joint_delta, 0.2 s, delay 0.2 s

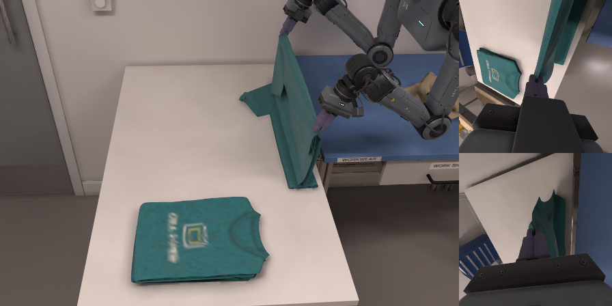R joints -1 -4 17 135 10 -109 -116, 419 -340 1034, 43 0 -90, -90 0 -43, 5. L joints -3 -6 9 137 -4 -107 -97, 421 277 1032, 43 0 -90, -90 0 -43, 4. Torso joints 497. Base. Camera 772 1340 1845, -7 -76 -64, -100 7 2

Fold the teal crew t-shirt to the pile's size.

R523529479444488492542495 L540514495437498484515496 B500500500
